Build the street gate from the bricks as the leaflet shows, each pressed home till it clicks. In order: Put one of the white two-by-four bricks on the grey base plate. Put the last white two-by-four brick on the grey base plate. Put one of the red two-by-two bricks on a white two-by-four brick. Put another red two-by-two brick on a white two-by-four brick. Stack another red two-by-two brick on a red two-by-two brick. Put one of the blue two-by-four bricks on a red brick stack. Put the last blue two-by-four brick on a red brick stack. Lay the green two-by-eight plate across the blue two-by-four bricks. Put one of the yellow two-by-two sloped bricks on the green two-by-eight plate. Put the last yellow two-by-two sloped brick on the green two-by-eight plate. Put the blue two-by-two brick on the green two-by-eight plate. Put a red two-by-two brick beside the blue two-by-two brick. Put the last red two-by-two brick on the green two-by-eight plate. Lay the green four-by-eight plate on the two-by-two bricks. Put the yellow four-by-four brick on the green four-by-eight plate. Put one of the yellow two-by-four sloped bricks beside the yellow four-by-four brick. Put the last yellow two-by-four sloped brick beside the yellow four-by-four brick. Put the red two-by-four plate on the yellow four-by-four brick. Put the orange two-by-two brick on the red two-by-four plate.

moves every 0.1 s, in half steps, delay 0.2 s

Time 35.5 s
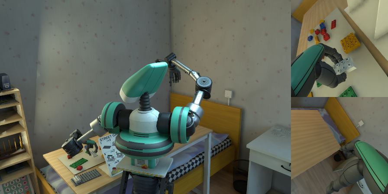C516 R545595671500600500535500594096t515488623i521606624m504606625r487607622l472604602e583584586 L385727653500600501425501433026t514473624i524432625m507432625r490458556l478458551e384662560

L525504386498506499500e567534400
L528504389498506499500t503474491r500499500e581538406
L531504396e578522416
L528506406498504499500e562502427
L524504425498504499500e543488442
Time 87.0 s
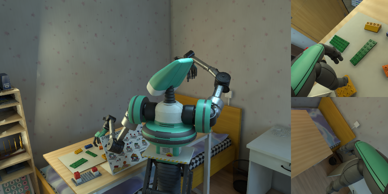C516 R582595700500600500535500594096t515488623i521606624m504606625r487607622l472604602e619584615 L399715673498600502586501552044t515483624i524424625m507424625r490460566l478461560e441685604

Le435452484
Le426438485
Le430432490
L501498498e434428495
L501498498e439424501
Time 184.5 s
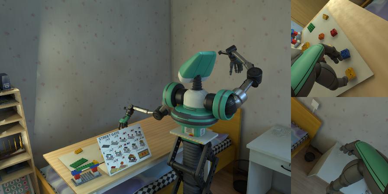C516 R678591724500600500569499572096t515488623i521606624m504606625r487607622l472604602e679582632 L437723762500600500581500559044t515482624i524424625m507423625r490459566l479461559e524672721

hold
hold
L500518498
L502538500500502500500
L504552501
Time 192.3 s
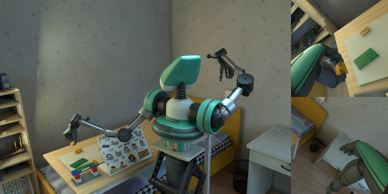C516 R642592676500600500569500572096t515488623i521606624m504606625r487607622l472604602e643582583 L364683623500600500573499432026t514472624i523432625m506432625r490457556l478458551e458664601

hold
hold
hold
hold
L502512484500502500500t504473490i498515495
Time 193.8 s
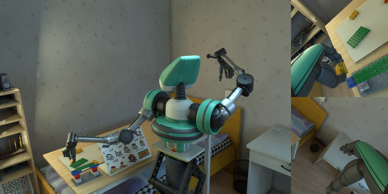C516 R642592676500600500569500572096t515488623i521606624m504606625r487607622l472604602e643582583 L368706594500600500559500419026t515473624i523432625m506432625r490457556l478458551e461661591

L500506492500502500500
hold
hold
hold
L503514497500498498500
L506528493500496498500
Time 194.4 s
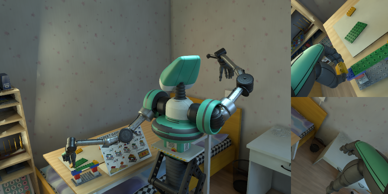C516 R642592676500600500569500572096t515488623i521606624m504606625r487607622l472604602e643582583 L369707592500600500558500418026t515473624i523432625m506432625r490457556l478458551e461660590

L506536493502494499500
L503530495e506502493
L502518499
hold
hold
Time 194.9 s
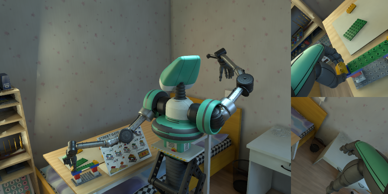C516 R642592676500600500569500572096t515488623i521606624m504606625r487607622l472604602e643582583 L370714591501600501560500420026t515473624i523432625m506432625r490457556l478458551e462661590

hold
L500502498
L500506498
L500508498
L502506500
L502504500
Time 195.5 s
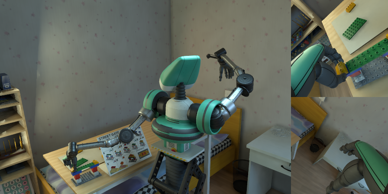C516 R642592676500600500569500572096t515488623i521606624m504606625r487607622l472604602e643582583 L370715591501600501560500420026t515473624i523432625m506432625r490457556l478458551e462661590

L503502503
L503502503
hold
L502506500
L500510500
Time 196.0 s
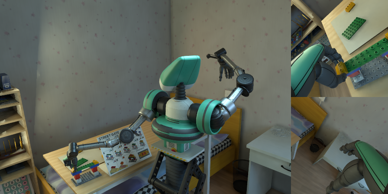C516 R642592676500600500569500572096t515488623i521606624m504606625r487607622l472604602e643582583 L370715591500600501560500420026t515473624i523432625m506432625r490457556l478458551e463662590

hold
L500508498
hold
hold
L500512498
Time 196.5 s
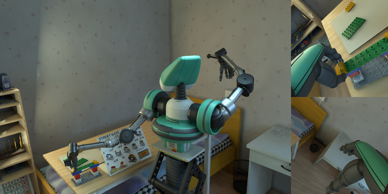C516 R642592676500600500569500572096t515488623i521606624m504606625r487607622l472604602e643582583 L370716591500600501560501420026t515473624i523432625m506432624r490457556l478458551e462661590

L500516498
L500524498
L500528498
Li499514496m499512496
L502526499t503472490i499513497
hold
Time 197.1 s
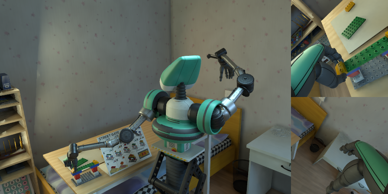C516 R643592676500600500569500572096t515488623i521606624m504606625r487607622l472604602e643582583 L370717591499600501560501420026t515473623i523432624m506432624r490457556l478458551e462661591

hold
hold
L500526498
L500528498
L500532498
hold
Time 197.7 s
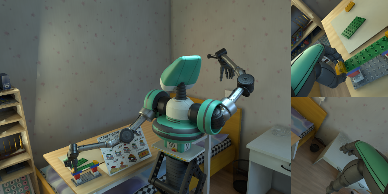C516 R643592676500600500569500572096t515488623i521606624m504606625r487607622l472604602e643582583 L370717591499600501560501420026t515472623i524432625m506432624r490457556l478458551e462661591

L502532499
hold
hold
L502512500t502479494i499510498m500510497
L500500500t501493498i500503499m500504499
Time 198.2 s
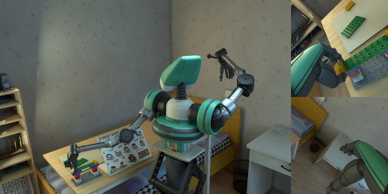C516 R643592676500600500569500572096t515488623i521606624m504606625r487607622l472604602e643582583 L370718591499600501560501420026t515472623i524432625m506432624r490457556l478458551e462661591

L500498500t500501500i500499500m500500499
Lt500501500m500499500
Lt500501500i500498500m500498500
Lt500501500i500498500m500498500
Lt500503500i500497500m500497500
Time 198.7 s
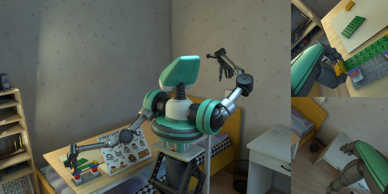C516 R641591676500600500569500572096t515488623i521606624m504606625r487607622l472604602e643582583 L370718591500600501560500420030t515475624i524430625m506430624r490457556l478458551e462661590

hold
Lt500503500i500499500r500501502l500501501
Lt500503500r500501504l501503503
L500496500m500500501r500503505l501502505
L500480500i500499501m500499501r500501506l500501503
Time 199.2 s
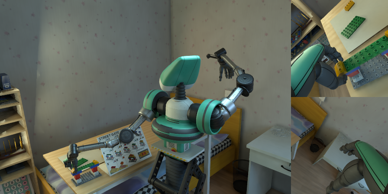C516 R642592676500600500569500572096t515488623i521606624m504606625r487607622l472604602e643582583 L370718591501600501560500420036t515478624i524427625m506427624r490458557l478459552e462661590

L500464500t500501501r500500504l500500502
L500454500r500499503l500500502
L500456498r500500502
L504472484500498500500i500500499r500500502l501500502
L505490470l501500502
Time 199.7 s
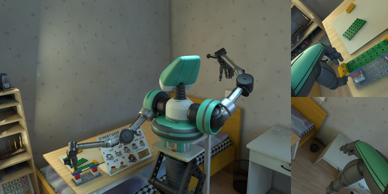C516 R642592676500600500569500572096t515488623i521606624m504606625r487607622l472604602e643582583 L370711591500600501560500420040t515480624i524426626m506426625r490459564l478461557e463661588

L507502465498498500500r500501501
L505504470
L504512483l500500501
L502518492
L500524500
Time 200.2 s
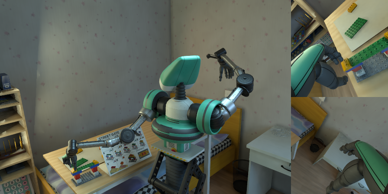C516 R642592676500600500569500572096t515488623i521606624m504606625r487607622l472604602e643582583 L372709585500600500561500421040t515480625i524426625m506426625r490460566l479461559e464659586

L500524500
L500524498
L501524496
L501530496i499499501
L499532494
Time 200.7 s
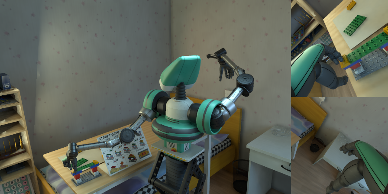C516 R643592676500600500569500572096t515488623i521606624m504606625r487607622l472604602e643582583 L372713584499600501561501421039t515480625i524427624m506426625r490460566l479461560e463659587

L500534492i499498502
L500532490
hold
Li499498502
Li499498502
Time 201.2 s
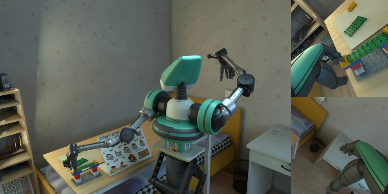C516 R643592676500600500569500572096t515488623i521606624m504606625r487607622l472604602e643582583 L372713584498600502561503421039t515480625i524427625m506426625r490460566l479461560e462658587

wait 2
L499536496i498498501
hold
L498538493
Li498497501
L500538492493498496500
L503538495i498497500
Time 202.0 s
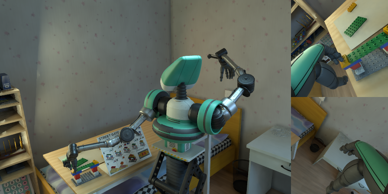C516 R643592676500600500569500572096t515488623i521606624m504606625r487607622l472604602e643582583 L371712584498600503561503420039t515480625i524427626m506426625r490460566l479461560e462658587

hold
L501536496
Li498498501
hold
hold
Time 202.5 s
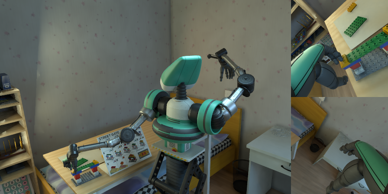C516 R643592676500600500569500572096t515488623i521606624m504606625r487607622l472604602e643582583 L372713584498600503561504420040t515480625i523426625m506426625r490460566l479461560e463659587

L500508500t500502500i498495502m500498500
L499484506
L499464522i499495501
L500452541496502499500i501498500
L508458570498504500500i502502499
L511466597498504500500
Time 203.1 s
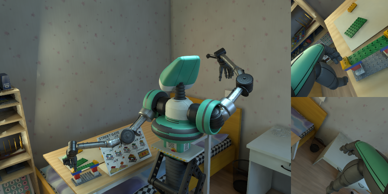C516 R641591676500600500569499572096t515488623i521606624m504606625r487607622l472604602e643582583 L372706589500600500560500420045t515482625i522421626m506424625r490460566l479461560e465661585

L511472614500504500500
L511474616500504500500i500501500
L515474615500504498500
L520470614500504498500e503522532
L527466609500504500500
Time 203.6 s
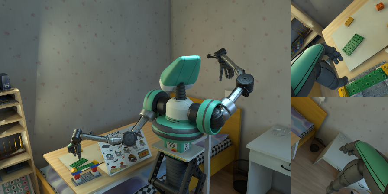C516 R642592676500600500569500572096t515488623i521606624m504606625r487607622l472604602e643582583 L374700614500600499558500418044t515482625i523424626m506424625r490460566l479461560e468667590

L531464610500504500500
L534464607500504500500
L536464607502504500500
L536464607502504500500
L534464607500504500500e486508540
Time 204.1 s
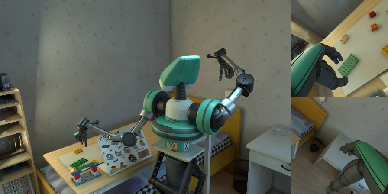C516 R642592676500600500569500572096t515488623i521606624m504606625r487607622l472604602e643582583 L380691642500600499555500416044t515482625i523424626m506424625r490460566l479461560e467671597

L534462607500506500500e483504545
L534462607
L536462607500504500500
L536464607500504500500
L536462607
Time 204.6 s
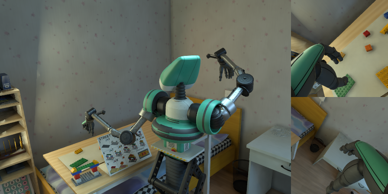C516 R642592676500600500569500572096t515488623i521606624m504606625r487607622l472604602e643582583 L389681672500600499551499414044t515482625i523424626m506424625r490460566l479461560e462671607

L534462607502504500500
L534462607502506500500
L536466607
L538476608500504500500
L540492608500504500500
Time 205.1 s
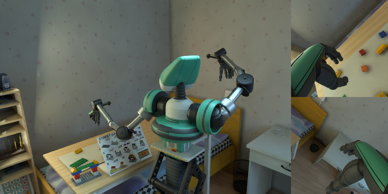C516 R642592676500600500569500572096t515488623i521606624m504606625r487607622l472604602e643582583 L396673697500600500548500412044t515482625i523424626m506424625r490460566l479461560e455667621

L542514605500504500500
L544536599502504500500
L546558589502504500500
L544572581502506500500
L543580576
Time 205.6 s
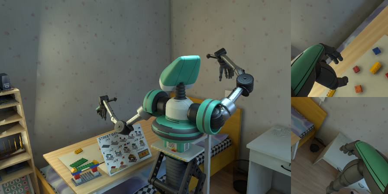C516 R642592676500600500569500572096t515488623i521606624m504606625r487607622l472604602e643582583 L405679723500600499545499411044t515482625i523424626m506424625r490460566l479461560e455665635

L544582574502504500500
L544582574502504500500
L544582574502506500500
L541578570
L538570563502504499500
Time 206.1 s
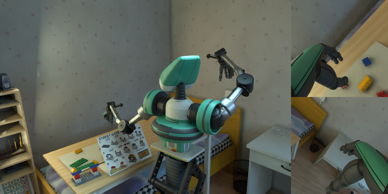C516 R642592676500600500569500572096t515488623i521606624m504606625r487607622l472604602e643582583 L416701744500600499541499409044t515482625i523424626m506424625r490460566l479461560e459668645

L529556548
L522542536502502500500
L512524519
L504508507500502500500
hold
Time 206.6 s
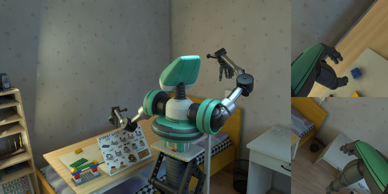C516 R642592676500600500569500572096t515488623i521606624m504606625r487607622l472604602e643582583 L421712753500600500540500408044t515482625i523424626m506424625r490460566l479461560e463668653

hold
hold
hold
hold
Le482486491
Le463472485
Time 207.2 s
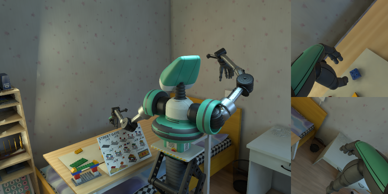C516 R642592676500600500569500572096t515488623i521606624m504606625r487607622l472604602e643582583 L421712753500600500539500408044t515482625i523424626m506424625r490460566l479461560e463668653

Le455460483
L500500500e458458486
L500500500e462454489
L499502498e463452491
Le466448496
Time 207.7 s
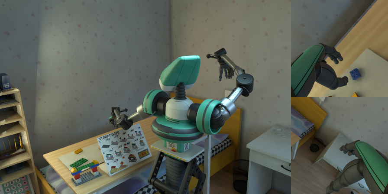C516 R642592676500600500569500572096t515488623i521606624m504606625r487607622l472604602e643582583 L421712753500600500539500408044t515482625i523424626m506424625r490460566l479461560e454659650

Le469446499
L500500498e476452505
Le485466503
hold
hold
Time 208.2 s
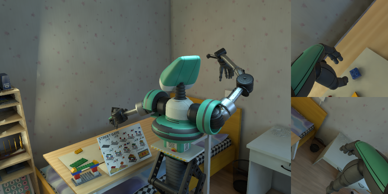C516 R642591676500600500569500572096t515488623i521606624m504606625r487607622l472604602e643582583 L421712753500600500539500408044t515482625i523424626m506424625r490460566l479461560e447647649

hold
hold
L500522500500498500500
L502546500
L504570501
L504578501
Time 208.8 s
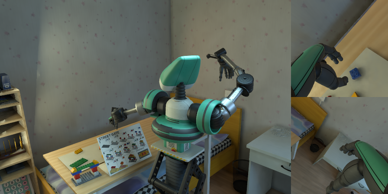C516 R642592676500600500569500572096t515488623i521606624m504606625r487607622l472604602e643582583 L421716753500600500540500408044t515482625i523424626m506424625r490460566l479461560e448648650

L504578499500498500500
L504568499
L502552500
L502536500
L500518500
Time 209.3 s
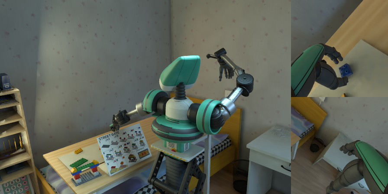C516 R642592676500600500569500572096t515488623i521606624m504606625r487607622l472604602e643582583 L422733753500600500541500409044t515482625i523424626m506424625r490460566l479461560e454654655

hold
L500500500
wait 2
Lt500494500i500506500m500506500
Lt500488500i500512500m500511500
Lt500495499i500503499m500502499
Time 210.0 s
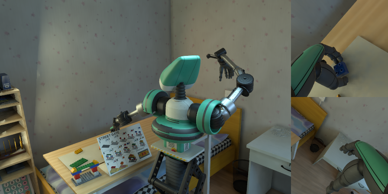C516 R642592676500600500569500572096t515488623i521606624m504606625r487607622l472604602e643582583 L422736753500600500541500409043t515482625i523424626m506424625r490460566l479461560e455656657

Lt501485496i500507498m500507498r500499498l500500498
Lt502475492i499511497m500511496r500500497l501500497
Lt503471490i498516496m500515495r500500497
Lr500500497l501499497
Lt503472489i498516495m499515494r500500497
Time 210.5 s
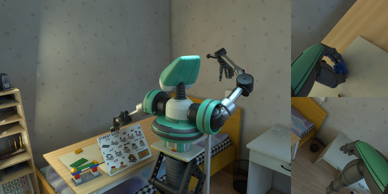C516 R642592676500600500569500572096t515488623i521606624m504606625r487607622l472604602e643582583 L422736753500600500541500409027t515473624i524431625m506431625r490460564l479461557e455656657

Lr500500497l500500498
Lt503472490r500500497l500500498
hold
L500498498r500499497l500499498
L500490498
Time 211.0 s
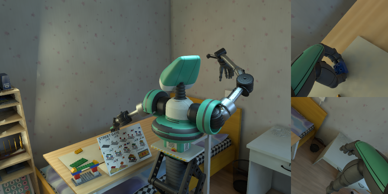C516 R642592676500600500569500572096t515488623i521606624m504606625r487607622l472604602e643582583 L422736753500600500541500409026t515473624i523432625m506432625r490460559l479460554e455656657

L499480498
L498468500t503473491i499514496m500514495r500499499l500499499
L497462497
L490454483500498500500
L480448462500496500500t503474491m499513495r499499499l500499499
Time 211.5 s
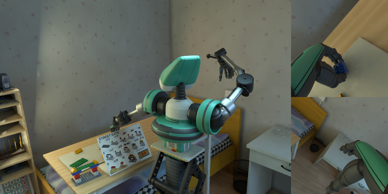C516 R642592676500600500569500572096t515488623i521606624m504606625r487607622l472604602e643582583 L422731753500600500540500409026t515473624i524432625m506432625r490459557l478459552e452653654

L469448433500496500500e466498418
L458452412500494500500t503475491i498513496r499499499e481524399
L446454398500494500500m500513495e497542392
L445456396500494500500r500499500e510544400
L445460396e517540412
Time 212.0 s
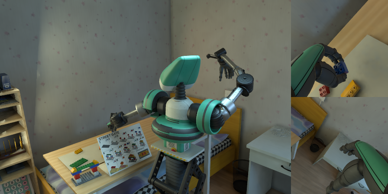C516 R642592676500600500569500572096t515488623i521606624m504606625r487607622l472604602e643582583 L414718736500600500544500410026t515473624i524432625m506432625r489458556l478458551e447655634

L444462398498496500500e517526420
L444464400498496500500e517520430
L444464398498494500500e516514434
L444466398e516506436
L445468396500496498500e520510445
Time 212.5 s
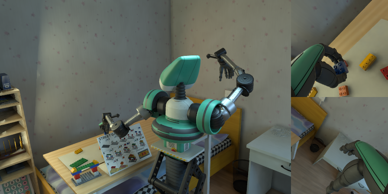C516 R642592676500600500569500572096t515488623i521606624m504606625r487607622l472604602e643582583 L403709713499600500547500412026t515473624i524432625m506432625r490457556l478458551e452662614

L445474394500496498500e521506447
L450478393498494500500e524510452
L452482392498494500500e525510457
L457488391500494500500e525510457
L460492385e530514462
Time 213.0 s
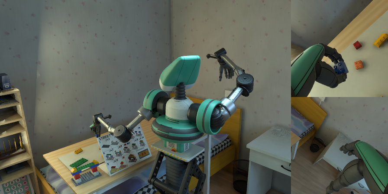C516 R642592676500600500569500572096t515488623i521606624m504606625r487607622l472604602e643582583 L390702686499600500551500414026t515473624i524432625m506432625r490457556l478458551e458664601

L465496382498496500500e528508461
L473502382498494500500e530506460
L479504382e533510467
L486506381500496500500e541522477
L492508381500494498500e541530491
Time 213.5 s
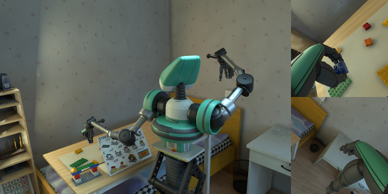C516 R642592676500600500569500572096t515488623i521606624m504606625r487607622l472604602e643582583 L382700654499600500555500417026t515473624i524432625m506432625r490457556l478458551e466667592

L496512380e541534502
L500514381498494500500e536534511
L506518380e534532514
L512520384498494500500e529530517
L514522390e521526522
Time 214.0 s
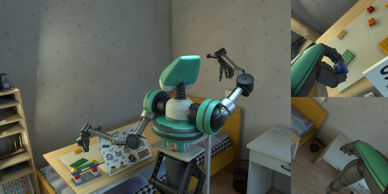C516 R642592676500600500569500572096t515488623i521606624m504606625r487607622l472604602e643582583 L382703627500600500559501419026t515473624i524432625m506432625r490457556l478458551e476675592

L513524402498496500500e513520524
L510530433e508512518
L505532464e504508515
L501524486e502506511
Lt502474491m499514494
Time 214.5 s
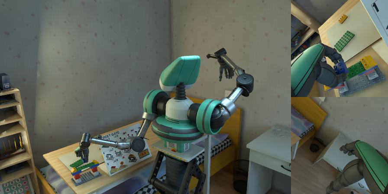C516 R642591676500600500569500572096t515488623i521606624m504606625r487607622l472604602e643582583 L386710604500600500561500421026t515473624i524432625m506432625r490457556l478458551e479679597

L500500502500500500500
hold
hold
hold
L498504500500504502500
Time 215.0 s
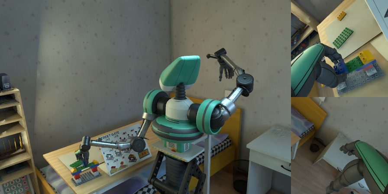C516 R642592676500600500569500572096t515488623i521606624m504606625r487607622l472604602e643582583 L387712603500600500561500421026t515473624i524432625m506432625r490457556l478458551e479680598

L496510501501508502500
L496512501
L496508501e498494491
L498506501
L498506500
L498508500
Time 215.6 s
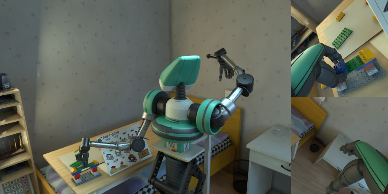C516 R642592676500600500569500572096t515488623i521606624m504606625r487607622l472604602e643582583 L386714603499600500558501419026t515473624i524432625m506432625r490457556l478458551e479679597

L500510500
hold
hold
Lt502473490i498514496m500514494
hold
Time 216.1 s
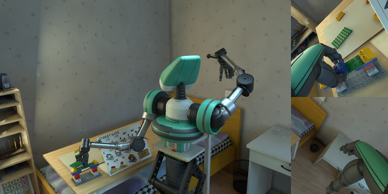C516 R642592676500600500569500572096t515488623i521606624m504606625r487607622l472604602e643582583 L385715603498600501558501419026t515473624i523432625m506432624r490457556l478458551e479679597

hold
L500510498
L500514498t503472490
L500522498m499515494
L502528499
L502526499
hold
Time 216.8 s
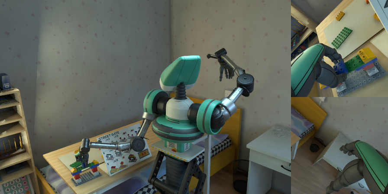C516 R642592676500600500569500572096t515488623i521606624m504606625r487607622l472604602e643582583 L385716603498600501558502419026t515473624i523432625m506432624r490457556l478458551e479679597

Lt503471489m500513496
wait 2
L500510500t501485496i499508498m500507498
L500500500t500501500i500501500m500501500
L500500500t500501500i500499500m499500500
Lt500501500i500499500m500499500
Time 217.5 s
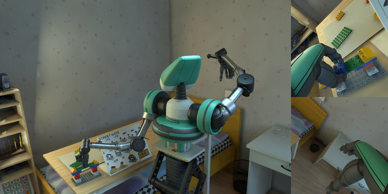C516 R642592676500600500569500572096t515488623i521606624m504606625r487607622l472604602e643582583 L385716603498600501559501419027t515474624i523432625m506432625r490457556l478458551e479679597

Lt500501500i500498500m500498500
Lt500502500i500497500m500497500
Lt500507500i500493500m500493500r500502503l501502502
Li500495500r500503504l500501502
Li500498500m500497500r500502506l500501504
